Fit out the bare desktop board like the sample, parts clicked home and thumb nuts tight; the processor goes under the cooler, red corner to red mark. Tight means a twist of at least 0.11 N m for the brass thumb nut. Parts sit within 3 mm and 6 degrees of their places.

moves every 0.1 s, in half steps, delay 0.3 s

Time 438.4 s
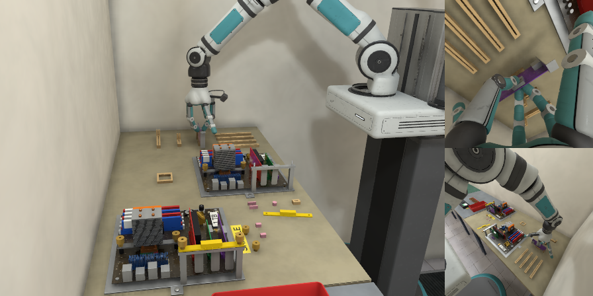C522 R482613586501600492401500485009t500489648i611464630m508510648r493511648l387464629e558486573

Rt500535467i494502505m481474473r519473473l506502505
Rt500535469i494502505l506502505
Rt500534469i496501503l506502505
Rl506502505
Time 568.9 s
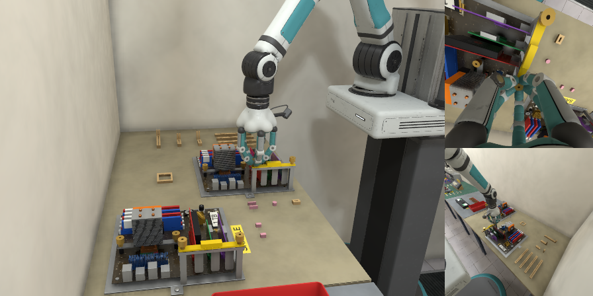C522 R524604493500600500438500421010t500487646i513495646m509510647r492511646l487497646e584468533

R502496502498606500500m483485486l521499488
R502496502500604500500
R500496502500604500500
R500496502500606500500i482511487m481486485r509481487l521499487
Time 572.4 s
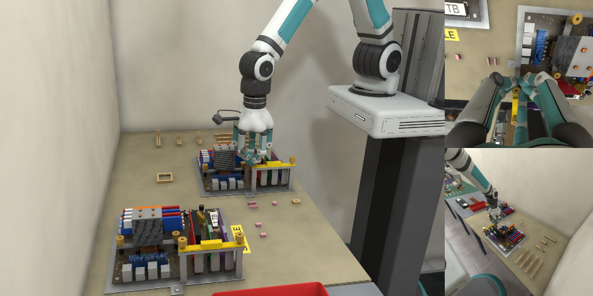C522 R522604494499600500566501575011t500488645i513496644m510509646r499515645l486489645e583469533

Rt500495502r489500502l496504502
Ri503498502m501503501r493498501l499503501
Rm499502501l500502500
Ri500499501m498501501r501498500
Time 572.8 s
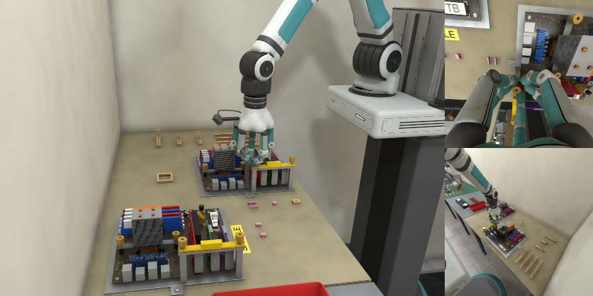C522 R522603494499600500566501575024t500482645i519496645m515513646r488518646l480491646e583469533

Rr503499500l501501500
Rm498500500
Ri499500500r504500499
R500498502r504499499
Rm499500500r505499499
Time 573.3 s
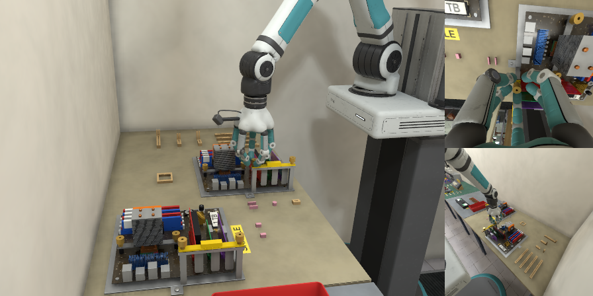C522 R522604494499600500565501576025t500480646i520494646m513516647r486517647l480494647e583469533

hold
Ri499500500r505498498
Rm499500499r505497498l501500499
hold
Rm499500500l501500500
Rr502496498
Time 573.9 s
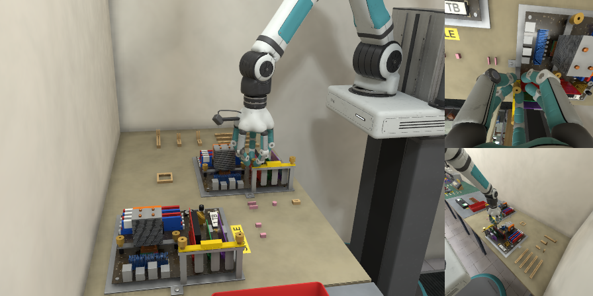C522 R522604494499600500565501576024t500480646i519494646m512516646r490518647l480494647e583469533

R504498502
R516496497500500498500r501495498l502500499
R522494495500500496500
R518496497r499497500l501500500
R510498502500484500500r498501501
R504498502500444500500r498502501l499500500
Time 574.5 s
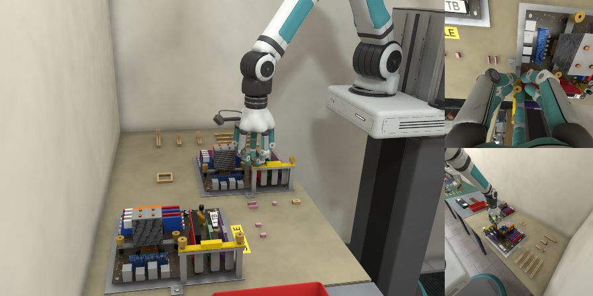C522 R524603493500600500565500576022t500480646i519494646m512516647r491514646l482494647e584468533

R504498502500412500500
R502498502498402500500r499502501
R502498502498400500500i497500499
R502498502500398500500
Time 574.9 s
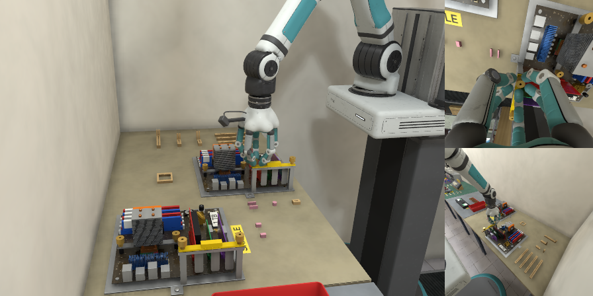C522 R525603493501600500542500591022t500480646i520494647m511516647r489514646l482494647e585468533

R502498502500398500500i497500499
R502498502498400500500
R502498502498400500500i500501500m500498499
R500498500500398500500i501500501m501496499
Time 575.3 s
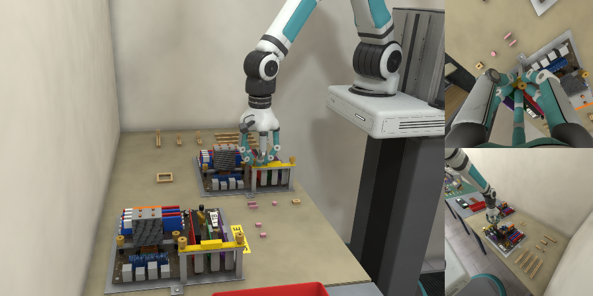C522 R525603493501600500466500594024t500480646i519494647m511517647r489516647l481494646e585468533

R502498500500398500500i501500500
R502498502498398500500m500496498
R502498504498400500500
R500498502500400500500m499499499r502500499
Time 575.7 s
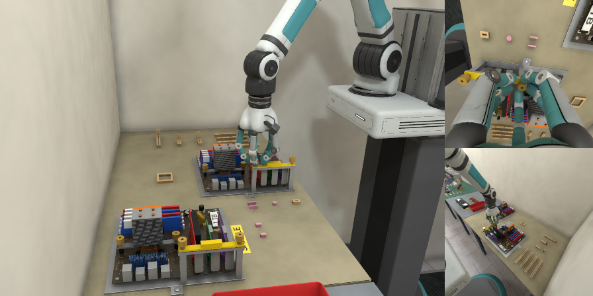C522 R525603493501600500410501544024t500480646i518494647m512517647r489516647l481494646e585468533

R502498502500398500500m499500500
R502498502498398500500m499501501r503499499
R502498502498400500500r504498498
R502498502500400500500
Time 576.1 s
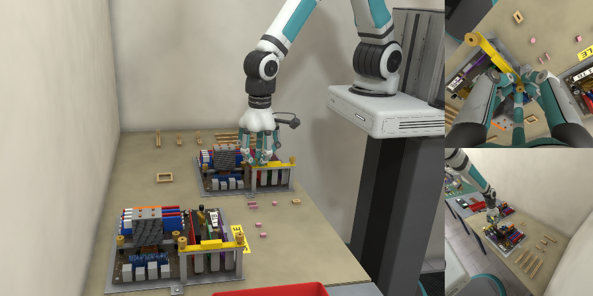C522 R525603493501600500405501468024t500480646i519494646m512515646r486517647l481494646e585468533

R502498502500414500500
R502498502500454500500r503498499
Rr502498499l501502500
hold
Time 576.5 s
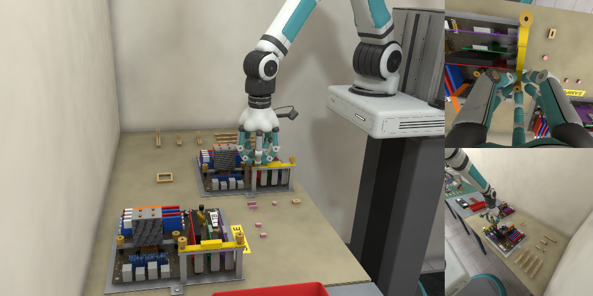C522 R525603493501600500453501412023t500480646i519494646m511515647r489517647l481493647e585468533

hold
hold
R494500502498498502500t500497501i503499501m502503500r499501500l499501500
R488502504i503499500r498502499l499501499
Rr497502500l498500499
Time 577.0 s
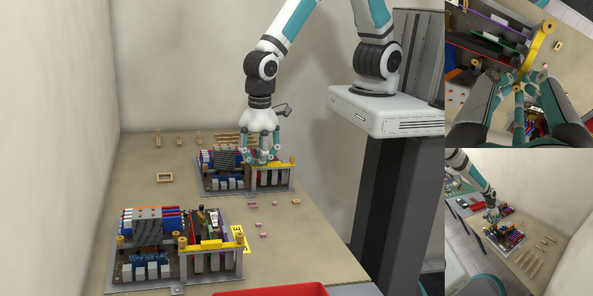C522 R525603493501600500464501407022t500480646i519494646m511515647r490516646l480493647e585468533

Rt500499500r498502501l499499500
hold
hold
R500498502
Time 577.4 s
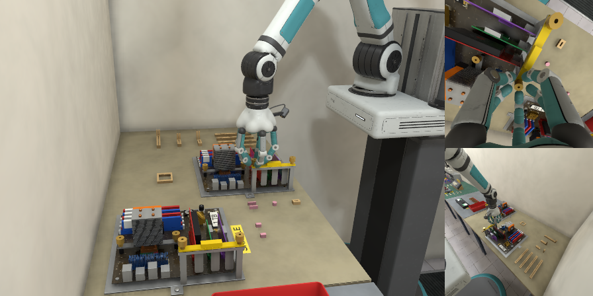C522 R524604493500600500465500407029t500477647i521493646m513518647r487518647l479493647e584468533

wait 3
Rt500504500i497501500m498497500r502497500l504501500
Rt500505500i496501500m497496500r503496500l505502500
Rt500505500i496501500m497496500r503495500l505502500
Rt500505500i496501500m497495500r503495500l506502500
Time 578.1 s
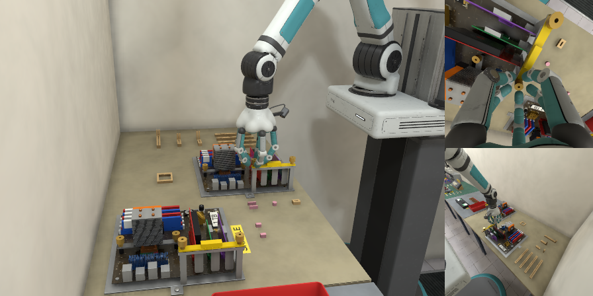C522 R524604493500600500464500407028t500478647i521493646m513518647r487518647l480493647e584469533

Rt500505500i496501500m497495500r503495500l506502500
Rt500505499i496502500m497495499r504495499l506502499
Rt500500499i495502500m496495499r504495499l502500499
R502498502i495502500m499499499r501499499
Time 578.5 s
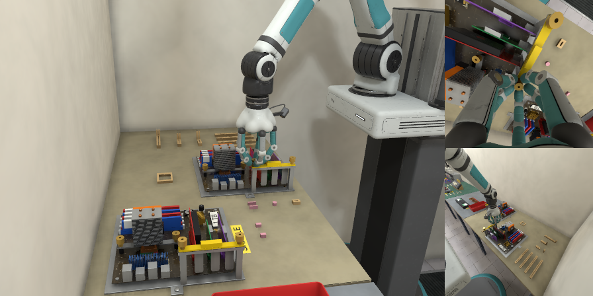C522 R524604493500600500464500407015t500484647i516495647m509513647r491512647l486496647e584469533

Rt500507497i493502496m494493495r505493495l510503495
Rt500513494i488504491m491488491r509488491l516506491
Rt500513494i486505491m491486491r510486490l518506490
Ri487504491m491486490
Rl516505490
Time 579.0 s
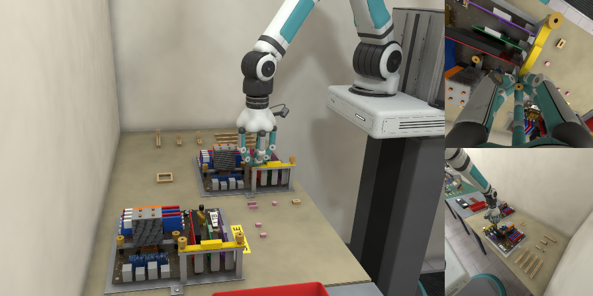C522 R524604493500600500464500407011t500486647i513496646m508511647r492511647l488496647e584468533

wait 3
R502498502500524500500
R502498502500566500500
R502496502500594500500i487505492r507485490
R502496502500602500500
R502498502498604500500t500512493i486510490m486488489r506482489l519500489
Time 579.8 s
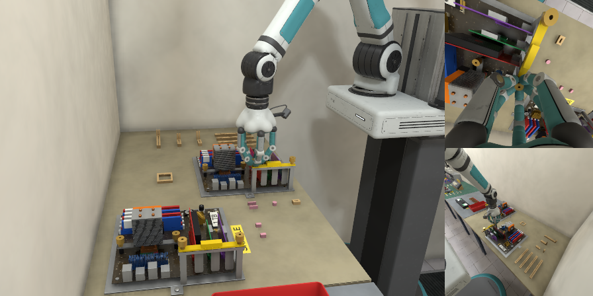C522 R524604493500600500444500417011t500486647i513494646m509510647r494512647l488498647e584469533

R502496502498604500500t500511494i489512492m485492491r504484491l517496491
R502496500500604500500t500513492i487514490m481491489r503480489l520493490
R500496502500604500500t500515491i486515489m479492488r503477487l523490487
R500496502498606500500t500515491i487516489m478493488r501476487l526488486
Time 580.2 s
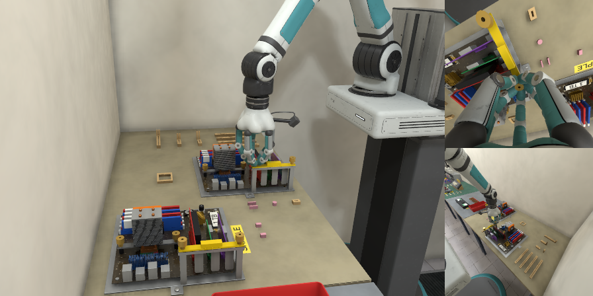C522 R524604493500600500402500481011t500486647i511492645m513505646r497513646l487504646e584468533

R500496502498606500500i489519490m477494488r498475487l526486486
R500496502500604500500i490520490r497474487l526485486
R502496502500604500500i490521489m477494488r496474487
R502496502498606500500
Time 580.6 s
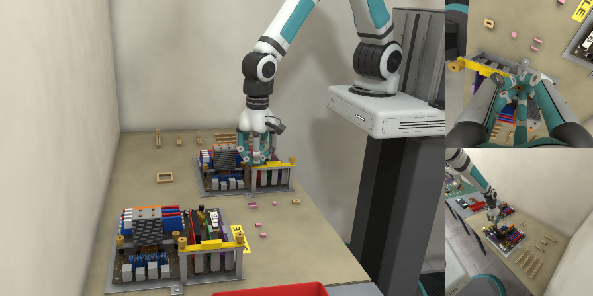C522 R524604493500600500418500557010t500487646i509490644m512505645r500513645l487503646e584469533

R502496502498606500500t501516490m477494488
R506496502500606500500t501516490i489515490m478497490l529486484
R506496500500606500500t501517490i485503491m489490491r496480491
R502496496500606500500i484497491m491484488r510483487l523485488
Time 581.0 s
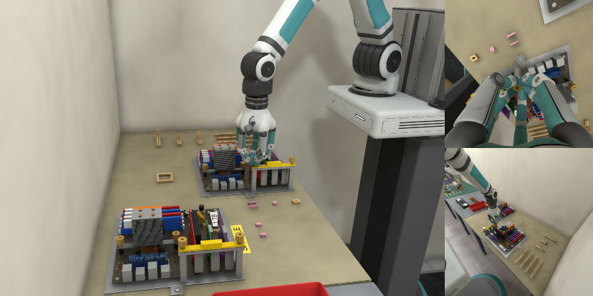C522 R523604494500600499482501598008t500485647i511500644m507507645r498511645l486504646e584469533

R494498496500600502500i484495491l521493487
R492498498500564502500t501518489i485492492m498485491r514494491l517505488
R490498500498524502500t501519489i483492491m497484490l517515486
Rt501518489r514492490l517514487
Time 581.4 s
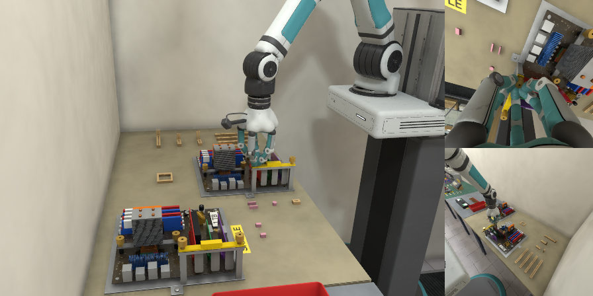C522 R525604493500600500557500582006t500484647i511508642m498509643r492501643l493489646e584468533

R492498502
R500500502500500500500
Rt500517490
hold
Ri481492491
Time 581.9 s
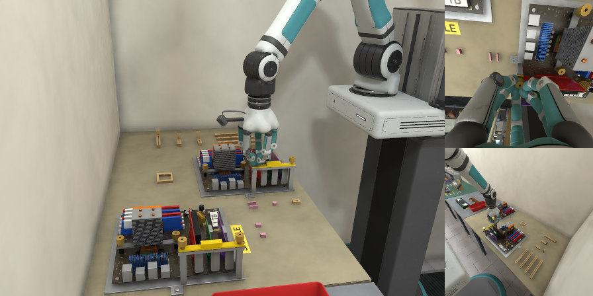C522 R525604493500600499565500576007t500485647i512508642m499511644r491502643l492492646e584468533

R500498502500500500500
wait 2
Rm497483490l517512487
Rt500517490r515491490
R502498502500500500500t500516490m498483490r516491490l516512487
Ri481492490l516512486
Rl515512487
Rm498483489r516491489
R500498502t500509494i489499494m500490494r512494494l507508493
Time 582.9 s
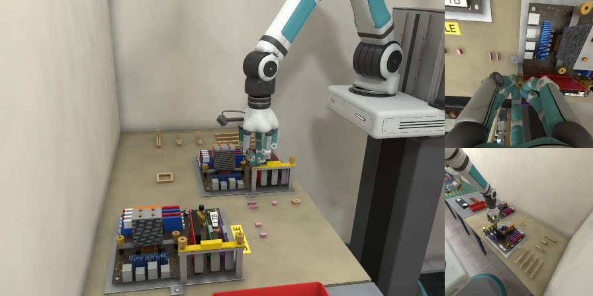C522 R525604493501600499566500575007t500484647i513508643m500510644r492502644l492492645e584468533

Rt500500499i498499499m503498499r505499499l498501499
Rt500498500i501500500m504500500r504500500l495500500
Rt500498500i501499500m504500500r504500499
Rt500498500i500498500m504500500r503501499l496501500
Rt500497500i502496501m505501501r502504500l494501501
Rt500495500i504495501m507503501r499509500l492500501
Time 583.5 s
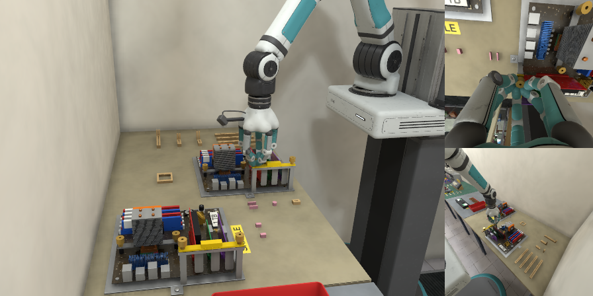C522 R525603493501600499566500575010t500482647i516508644m502512644r492504645l488491645e584468533

Rt500495499i507495501m510505501r496514500l491500501
Rt500498499i506494501m509504501r495513500l494501500
Ri501491502m506503502r497507502
Ri499492501l499501500
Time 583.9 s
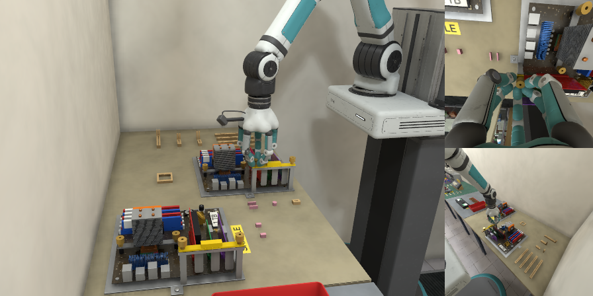C522 R525603493501600499566500575018t500478647i520504645m508514645r493509645l481491646e584468533

Ri498495501m500501501l500501501
Ri499498500r499499500
Rm499500500l501500500
Rm499500500
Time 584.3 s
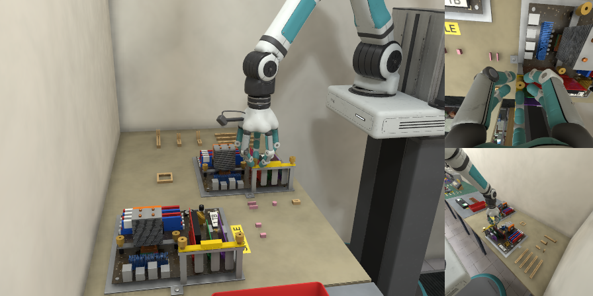C522 R525604493501600499566500575030t500477646i522495646m516518647r489519646l477492646e584468533

R500492502t500501500l501500500
R496476504502498502500m499500500
R492454504502498504500t500497500i504498500m501503500r497503500l497499500
R496432502500496502500t500493500i507497500m503506500r495506500l494498500
R500412504500490500500t500490500i510497500m505508500r493509500l491497500
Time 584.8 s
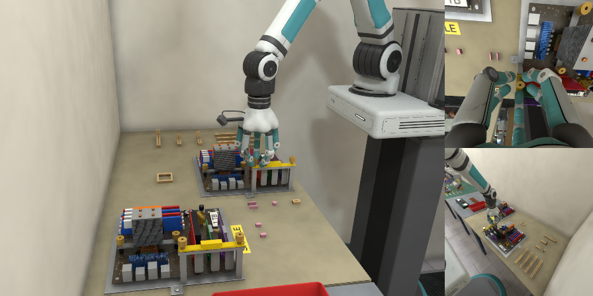C522 R525602493501600500566500575029t500477646i521493646m514518647r488518646l477493647e585467534

R502394506500480500500t500489500i511497500m506509500r493510500l490497500
R500382512500470500500t500489500i511496500m507509500r493510500l489496500
R497380520500466500500t500490500i510496500m507509500r493509500l490497500
R491382530500466498500
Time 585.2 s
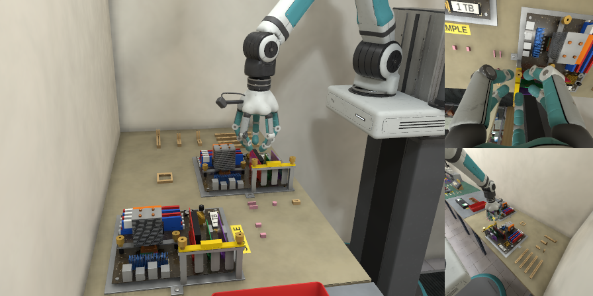C522 R524586493499600500561500579045t500469646i529491646m518525647r482524646l471491647e595462540

R488388545502466498500l496499500
R484398555502470500500
R480414563500476500500
R480432563500484500500
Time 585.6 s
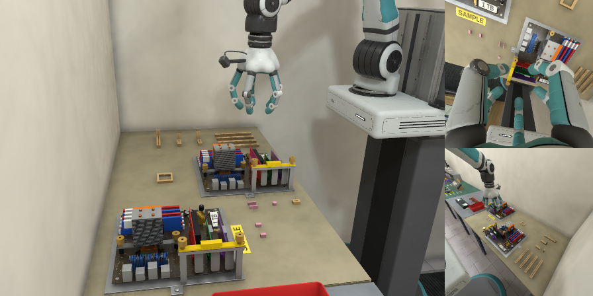C522 R522560498499600500539501592069t500458646i540487646m525534647r475534646l460487647e605458548

R484454555502490500500
R490472540
R495484522
R498492510500500500500
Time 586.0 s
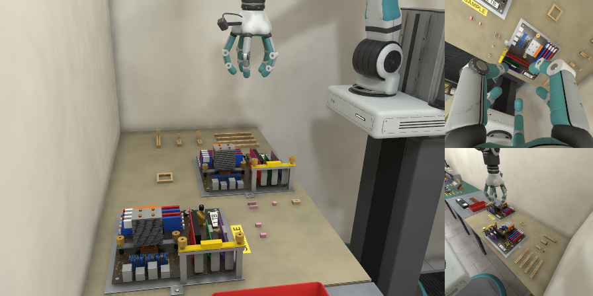C522 R518543511499600500523501597070t500457646i541486646m525535647r474535646l459487647e610457552

hold
hold
hold
hold
